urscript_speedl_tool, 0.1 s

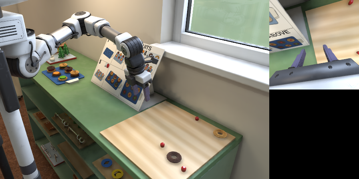R 30 453 819, 18 97 16, 65 1 -76, 60. Camera 560, 0 46 89, 100 0 0

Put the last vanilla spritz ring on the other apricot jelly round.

speedl(in_tool([0.074, 0.235, 0.026, -0.09, 0.16, 0.24]), a=5)
rq_move(116)
